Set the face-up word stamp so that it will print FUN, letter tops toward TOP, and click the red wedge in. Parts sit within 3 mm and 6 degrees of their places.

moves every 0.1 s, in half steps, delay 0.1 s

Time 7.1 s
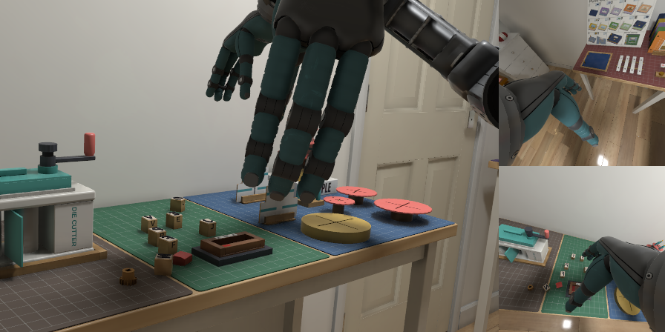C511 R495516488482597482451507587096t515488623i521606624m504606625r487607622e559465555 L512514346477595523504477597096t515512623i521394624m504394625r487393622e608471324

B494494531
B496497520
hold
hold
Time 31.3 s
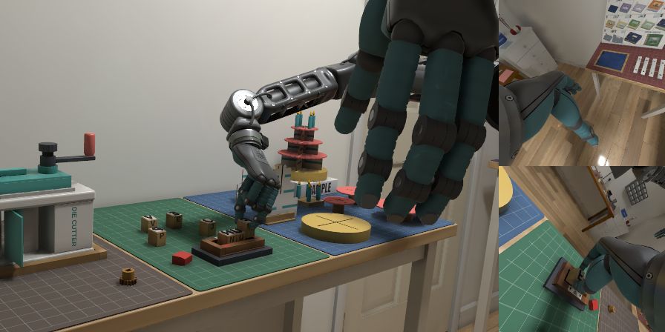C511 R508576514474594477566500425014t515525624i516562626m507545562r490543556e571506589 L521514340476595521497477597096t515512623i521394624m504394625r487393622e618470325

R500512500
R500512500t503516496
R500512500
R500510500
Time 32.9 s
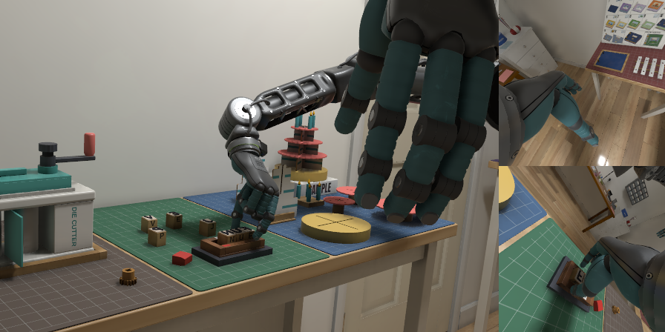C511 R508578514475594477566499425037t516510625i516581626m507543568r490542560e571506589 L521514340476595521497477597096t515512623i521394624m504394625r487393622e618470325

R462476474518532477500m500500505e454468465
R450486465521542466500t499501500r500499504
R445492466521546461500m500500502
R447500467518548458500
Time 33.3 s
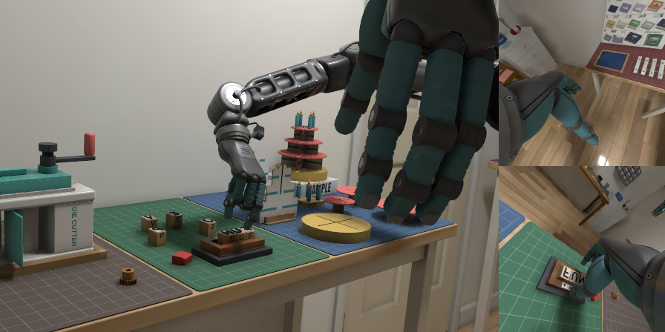C511 R500573510489599494546499411035t515512625i516581626m507543573r490541565e559501579 L521514340476595521497477597096t515512623i521394624m504394625r487393622e618470325

R447502467516548457500r500500501
R445502468511548458500
R444502471506548456500
R445502473503548456500
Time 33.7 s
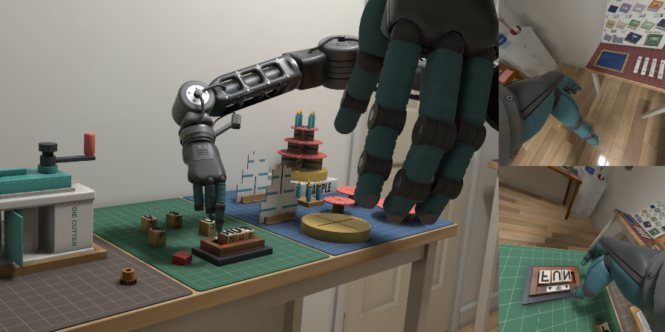C511 R490573504520598502512500401035t515512624i516581626m506544574r490541566e547502565 L521514340476595521497477597096t515512623i521394624m504394625r487393622e618470325

R446504475498548456500
R446506475494548457500
R451512479493546459500
R462516484493534469500
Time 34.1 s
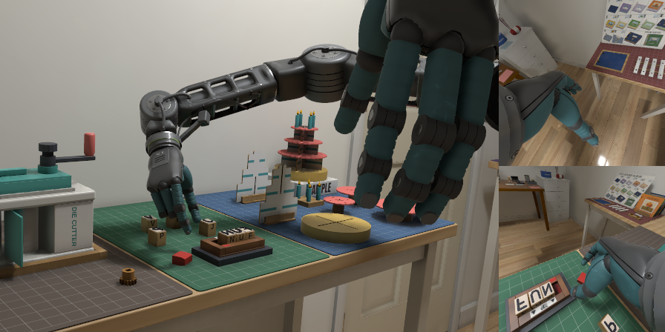C511 R480574498550586488477500403035t515512624i516581626m506544574r490541566e539511550 L521514340476595521497477597096t515512623i521394624m504394625r487393622e618470325

R475520490494522480500
R488516496496512490500
hold
hold
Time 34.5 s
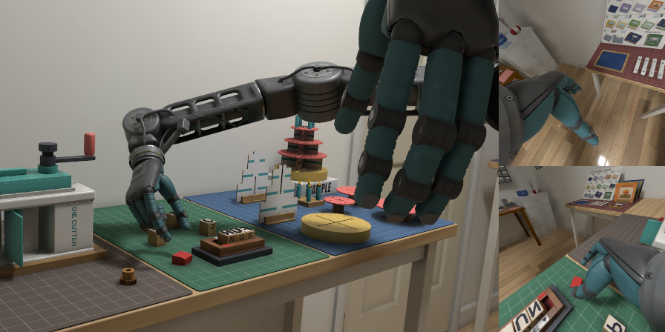C511 R476577495558578478463500407035t515512624i516581626m506544574r490541566e538516545 L521514340476595521497477597096t515512623i521394624m504394625r487393622e618470325

hold
hold
hold
R502512499t500505500i499495500
R504526500501500502500
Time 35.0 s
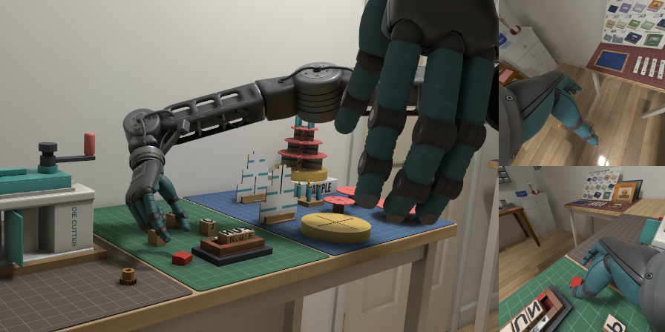C511 R476577495558579478463500407035t515512625i516581626m506544574r490541566e538516545 L521514340476595521497477597096t515512623i521394624m504394625r487393622e618471325

R506538499
R506540499t500504500i500494500
R505534497t500504500i500494500
R503524498t500504500i500494500
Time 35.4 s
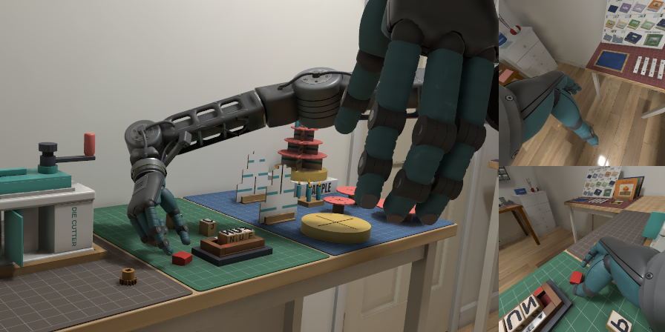C511 R477584495557579478463501407026t515518625i515575626m506544574r490541566e538520544 L521514340476595521497477597096t515512623i521394624m504394625r487393622e618471325

R503514501t500504500i500493500
Rt500504500i500493500
R500500500t500505500i500493500
Rt500505500i501493500
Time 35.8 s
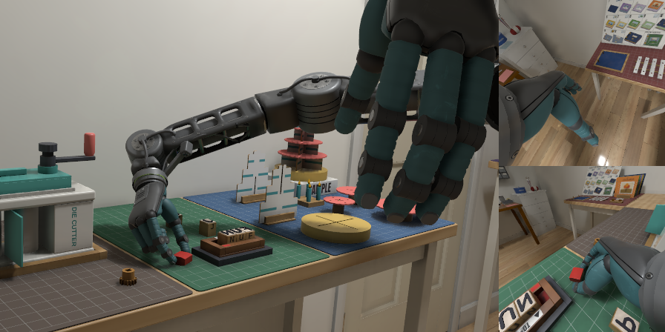C511 R477587495557579478463500407018t515522625i515567626m506544574r490541566e538521544 L521514340476595521497477597096t515512623i521394624m504394625r487393622e618471325

Rt500505500i501493500
R500496500t500505499i501493498
R500482500501498502500t501513497i502486495m500500498r500500498
R501464502502496503500t502521494i503480492m500500497r500500497
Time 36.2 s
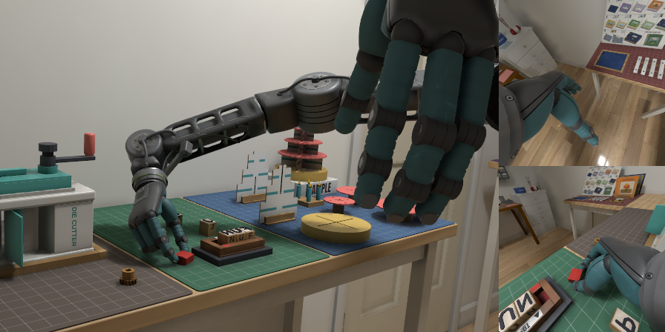C511 R477586495557579478463500407014t515524625i516563627m506544574r490541566e538521544 L521514340476595521497477597096t515512623i521394624m504394625r487393622e618471325

R507446503506488517500t502523493i503479492
R517440504510476534500t502524493i503478492m500500497r500500497
R522452505512468545500m500500497r500500497e522420554
R527472505511464547500i504478492m500500497e526434550
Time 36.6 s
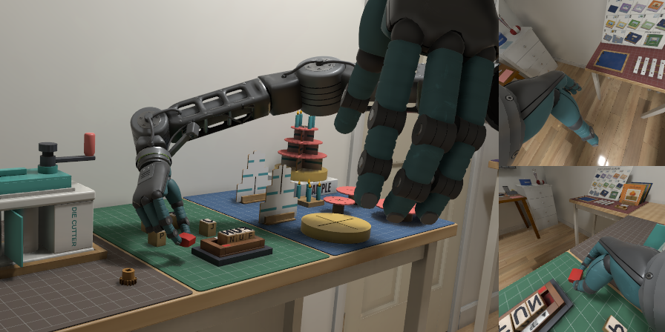C511 R479576496545589489475500403013t515525625i515562626m506544570r490541562e541507555 L521514340476595521497477597096t515512623i521394624m504394625r487393622e618470325

R528486506509462551500m500500497r500500497e531454554
R529494508504462552500e536470558
R528498511500462552500m500500497r500501497
R528498511497462552500
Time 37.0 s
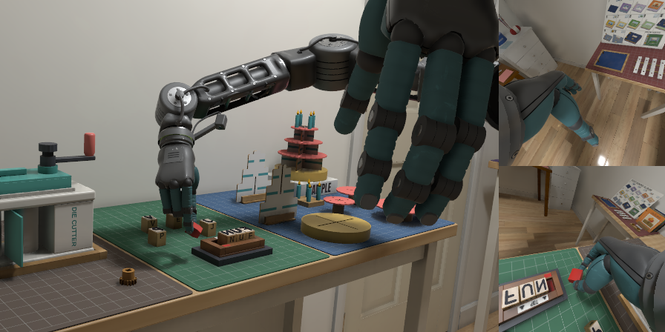C511 R483574498511599501502501400013t515525625i516562626m506544567r490541559e548499566 L521514340476595522497477597096t515512623i521394624m504394625r487393622e618470325

R529500512492464552500t503523493m500500497r500501498
R528500515490464551500
R527502516486462549500m500501498r500501498
R527504516483462548500
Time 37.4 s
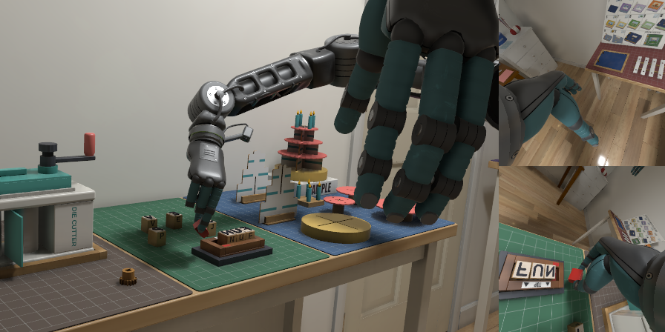C511 R488574500473596493528501404013t515525624i516562626m506544564r490542557e559501579 L521514340476595522497477597096t515512623i521394624m504394625r487393622e618470325

R525504517479464546500
R525506517477464545500
R523508518474462545500
R521508518473464540500
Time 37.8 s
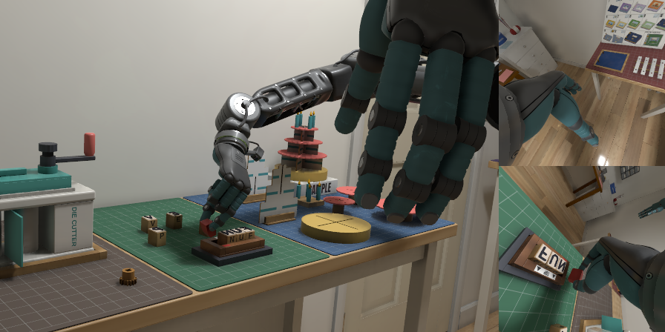C511 R492574503448580468553500415013t515525624i516562626m506545563r490543556e571510589 L521514340476595522497477597096t515512623i521394624m504394625r487393622e618470325

R516510514477472531500
R508510509484482520500
R502508503492492510500
hold
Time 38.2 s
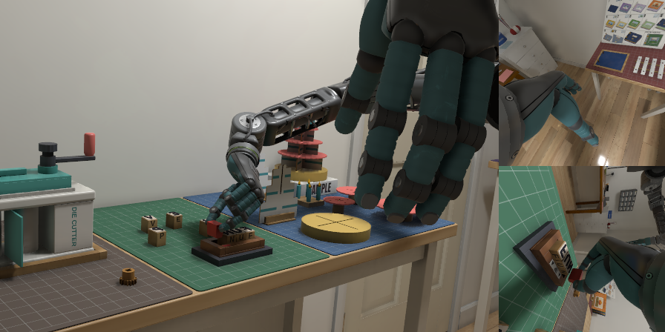C511 R495575504442563448567500425013t515525624i516562626m506545563r490543556e576516591 L521514340476595521497477597096t515512623i521394624m504394625r487393622e618470325

hold
hold
hold
R508506502498498501500
R517510504
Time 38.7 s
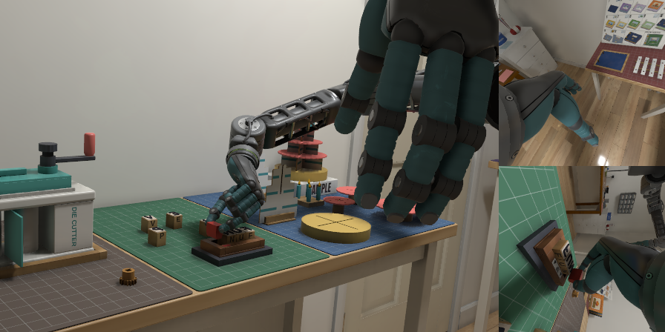C511 R495575504441562448567501426013t515525624i516562626m506545563r490543556e576516592 L521514340476595521497477597096t515512623i521394624m504394625r487393622e618470325

R514512503498500501500
R504512502
R498512501
R498512501
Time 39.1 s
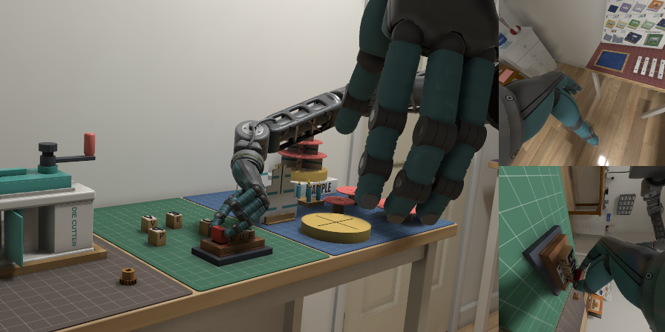C511 R497577505441561447567500426013t515525624i516562626m506545563r490543556e577517592 L521514340476595521497477597096t515512623i521394624m504394625r487393622e618470325

R501514502
R501512502t504523493m500500499r500501500
R500508500
hold
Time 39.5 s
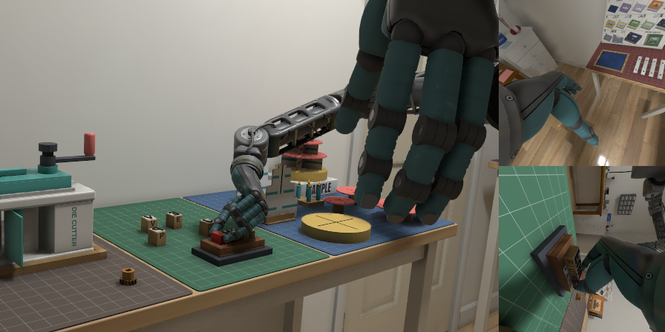C511 R497580505441561447567500426013t516525624i516562626m506545563r490543555e577518592 L521514340476595521497477597096t515512623i521394624m504394625r487393622e618470325

hold
hold
Rt501512497i501489496
R502498499502500499500t499500500i500499500
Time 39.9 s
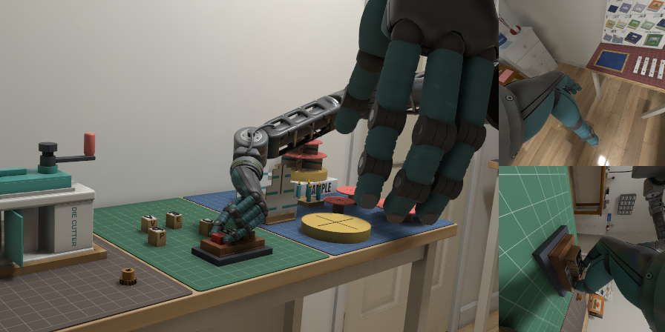C511 R497580505441561447567500426013t517525625i516563626m506545562r490544556e577518592 L521514340476595521497477597096t515512623i521394624m504394625r487393622e618470325

Rt500498500i500502500
R500500500t500496500i500504500
Rt500491499i500513499m500500502r500499502
R500498500t499491499i500513499m500499507r500499505
